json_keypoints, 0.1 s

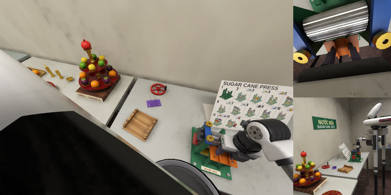R 531 -153 154, 0 0 -100, 30 -96 0, 41. Base. Head 34 49. Camera 235 44 671, 54 37 -75, 57 -82 0
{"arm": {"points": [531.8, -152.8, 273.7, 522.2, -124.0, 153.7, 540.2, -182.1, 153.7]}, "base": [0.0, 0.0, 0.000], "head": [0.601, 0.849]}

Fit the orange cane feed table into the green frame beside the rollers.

{"arm": {"points": [530.2, -152.5, 259.7, 523.5, -128.7, 139.6, 538.5, -177.3, 139.9]}, "base": [0.1, 0.0, 0.000]}
